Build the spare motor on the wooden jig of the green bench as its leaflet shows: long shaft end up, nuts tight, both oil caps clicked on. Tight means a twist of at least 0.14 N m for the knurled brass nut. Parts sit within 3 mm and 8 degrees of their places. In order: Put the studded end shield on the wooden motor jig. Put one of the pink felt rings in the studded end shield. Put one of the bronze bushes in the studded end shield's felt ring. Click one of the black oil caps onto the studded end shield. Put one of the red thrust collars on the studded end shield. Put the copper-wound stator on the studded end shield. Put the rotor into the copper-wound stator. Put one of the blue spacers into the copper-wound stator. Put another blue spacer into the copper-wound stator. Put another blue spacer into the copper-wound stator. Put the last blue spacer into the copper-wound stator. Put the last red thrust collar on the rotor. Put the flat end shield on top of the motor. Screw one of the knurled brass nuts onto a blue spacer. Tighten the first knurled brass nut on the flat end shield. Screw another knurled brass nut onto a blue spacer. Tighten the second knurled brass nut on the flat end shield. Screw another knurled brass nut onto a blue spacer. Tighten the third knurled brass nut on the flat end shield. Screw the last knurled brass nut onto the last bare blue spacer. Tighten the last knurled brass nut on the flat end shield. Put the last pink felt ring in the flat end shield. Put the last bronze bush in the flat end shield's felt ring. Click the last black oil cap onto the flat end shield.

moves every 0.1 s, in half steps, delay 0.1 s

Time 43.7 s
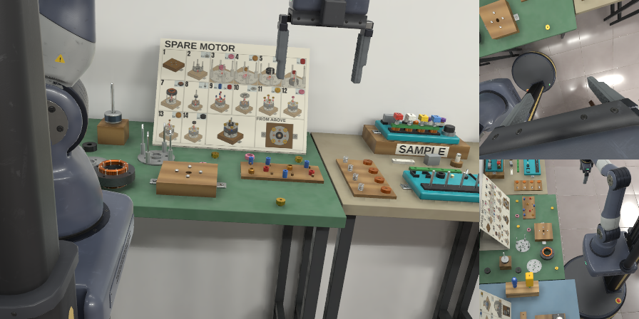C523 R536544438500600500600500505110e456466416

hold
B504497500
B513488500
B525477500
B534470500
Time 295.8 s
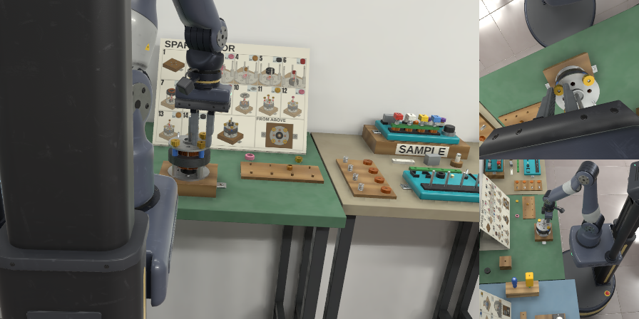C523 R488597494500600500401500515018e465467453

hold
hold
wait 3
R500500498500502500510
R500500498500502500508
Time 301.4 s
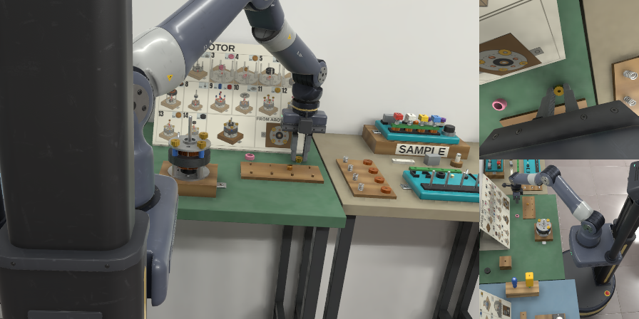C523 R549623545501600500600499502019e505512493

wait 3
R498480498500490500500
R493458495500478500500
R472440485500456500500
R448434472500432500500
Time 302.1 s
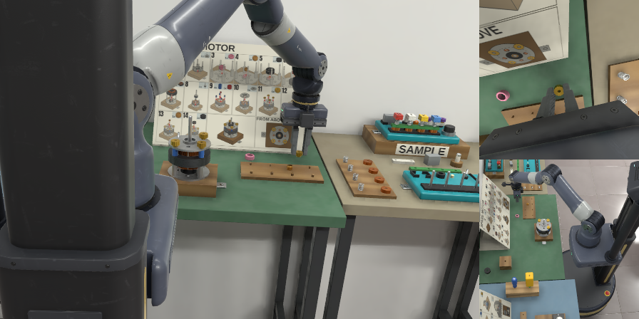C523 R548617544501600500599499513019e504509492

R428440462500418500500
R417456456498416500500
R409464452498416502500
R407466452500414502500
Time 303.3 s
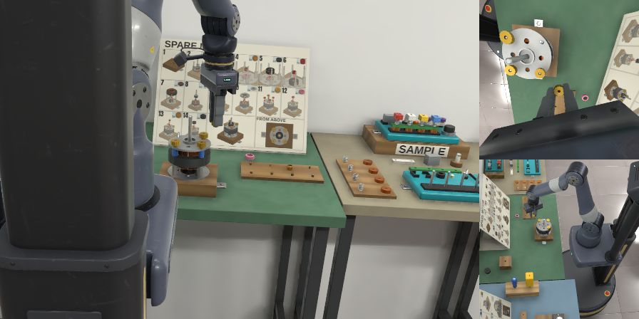C523 R489591516501600501447500585019e466470462

R418480458500422502500
R429496464500432502500
R453514477500450502500
R479526490500468500500
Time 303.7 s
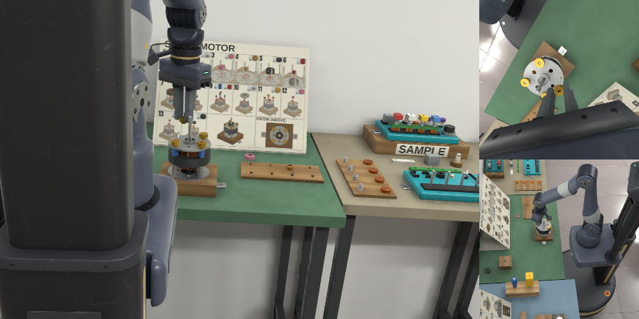C523 R474590508500600501413500549019e459467454

R496520497500484500500
hold
hold
hold
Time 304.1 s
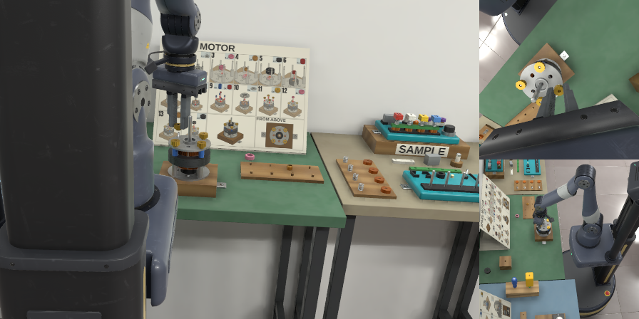C523 R473592508500600501410500543019e460467456

R500500500
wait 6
R502500500
hold
R502500500
hold
hold
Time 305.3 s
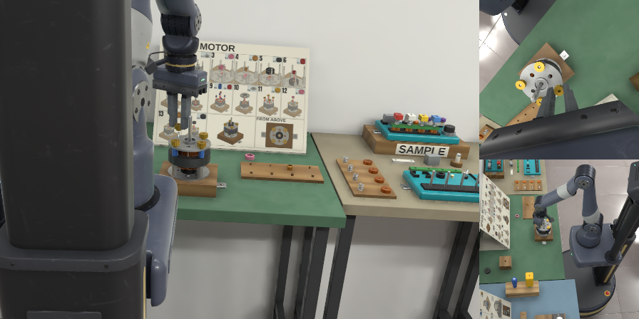C523 R473592508500600501410500543019e460468457

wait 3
R500506500
R500514500
R500518500
R500516498
R500508498
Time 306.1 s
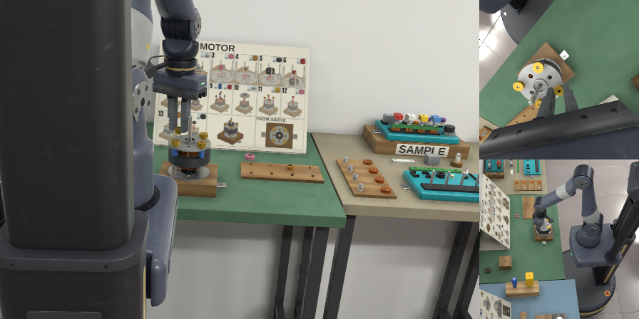C523 R473595509500600501410500543019e461469460

hold
hold
R500500498500544500500
R500500498500588500500
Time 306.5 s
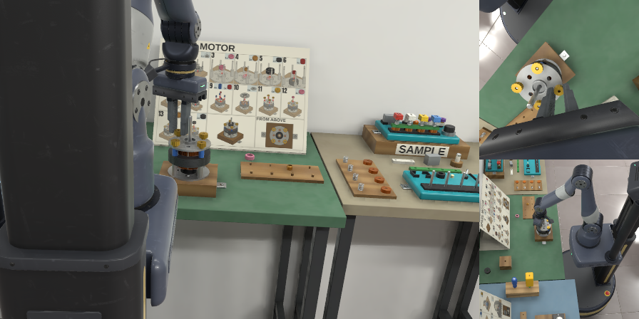C523 R473596509500600501416500554019e461469460

R500500498500602500500
R500500498500604500500
R500500498500604502500
R500500498500604502500
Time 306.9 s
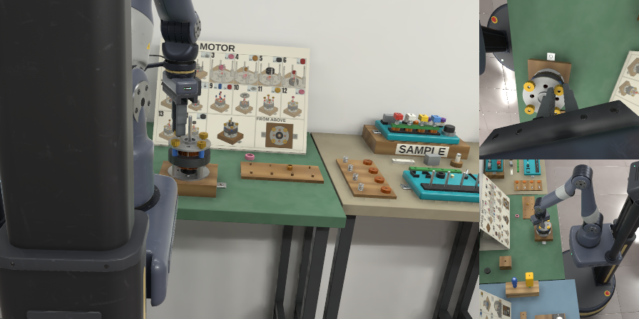C523 R473596508500600501478499598019e461469460

R500500498500606500500
R500500498500606500500
R500500498500604500500
R500500498500604500500
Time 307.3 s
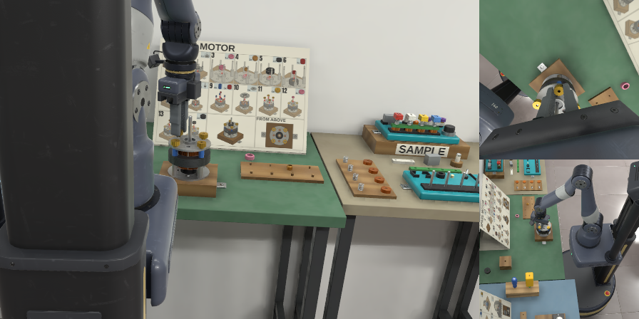C523 R473596508500600501553499585019e461469460

R500500498500606500500
R500500498500604500500
R500500498500602502500
R500500498500604502500
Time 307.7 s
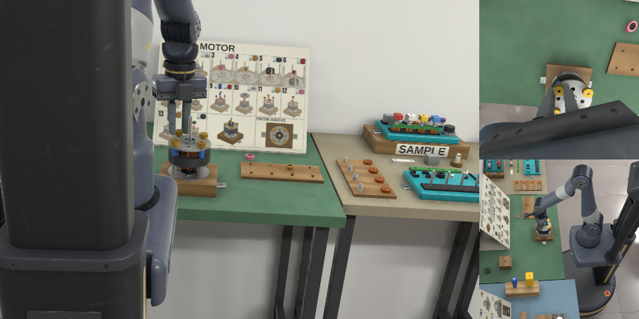C523 R473596508500600501598500521019e461469460

R500500498500604500500
R500500498500604500500
R500500498500604500500
R500500500500604500500
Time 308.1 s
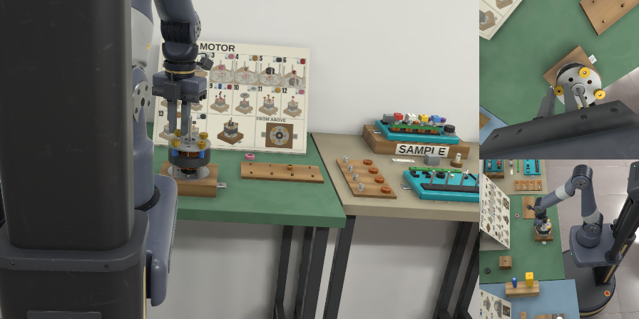C523 R473596508501600501584500445019e460469460

R500500500500604500500
R500500500500604500500
R500500500500604500500
R500500500500604500500
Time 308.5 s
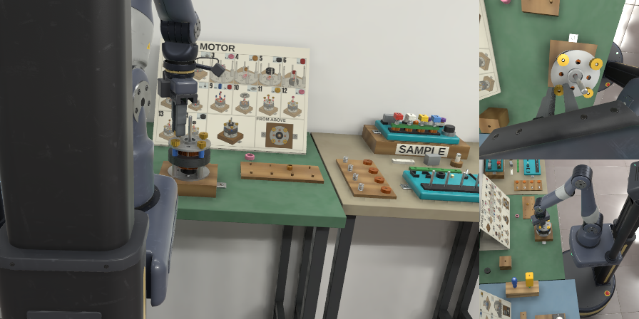C523 R473596508501600500520500402019e460469460

R500500500502602500500
R500500500502604500500
R500500500500606500500
R500500500500604500500
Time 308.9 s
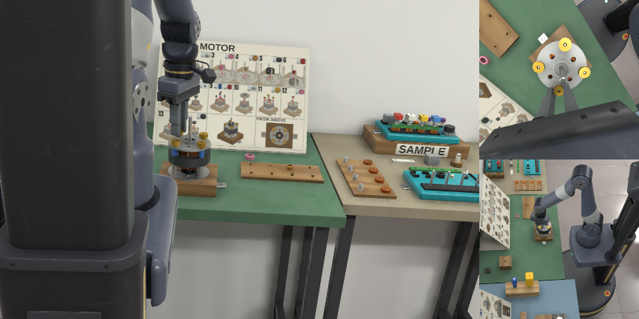C523 R473596509501600500446501416019e461469460

R500500498502604500500
R500500498502604500500
R500500498500604500500
R502500498500598500500
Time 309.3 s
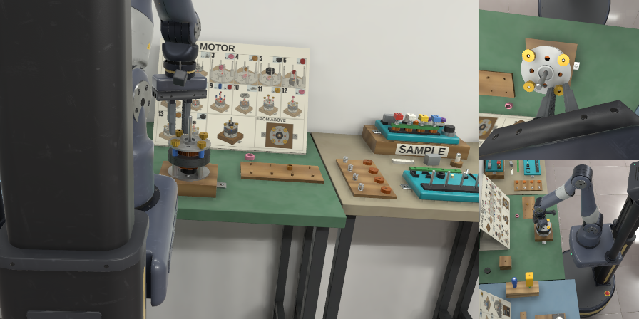C523 R473596509501600501402501480019e461469460

R500500498500560500500
hold
hold
hold
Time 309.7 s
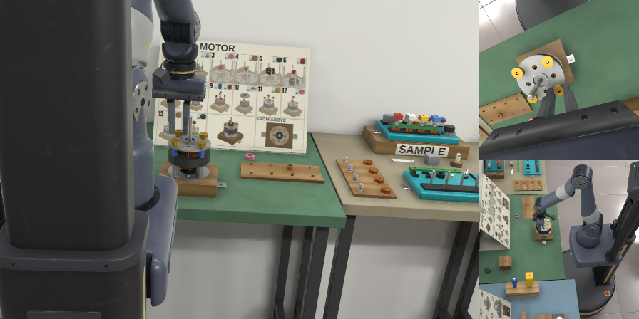C523 R473596509501600501400501506019e461469460

R500500498500500500510
R500500498500500500507
R502500500
hold
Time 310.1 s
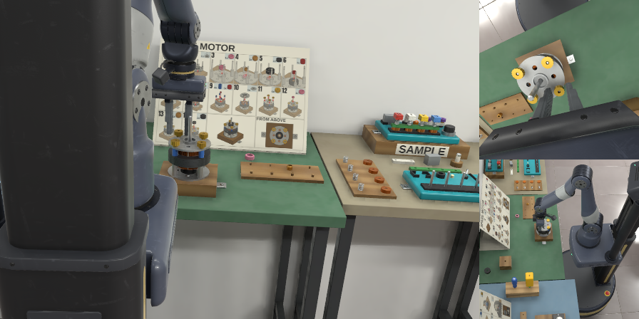C523 R473596508501600501400501506026e461469460

R500500500500476500500
R500500500500436500500
R500500500500406500500
R500500500500396500500
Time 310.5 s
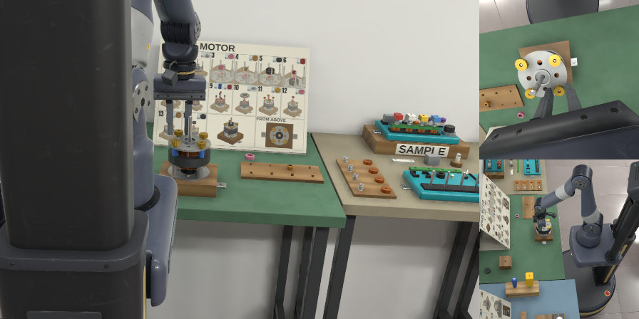C523 R473596509501600501406501466026e461469460

R500500500500396500500
R500500498500396500500
R502498498500394500500
R500498500500396500500
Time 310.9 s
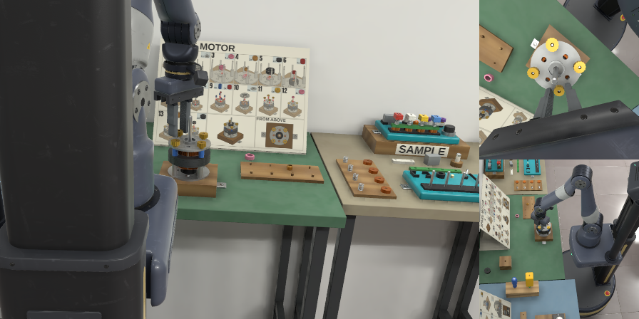C523 R473596508500600501458501409026e461469460

R500500500500396500500
R500500500500396500500
R500500498500396500500
R500500498500396500500
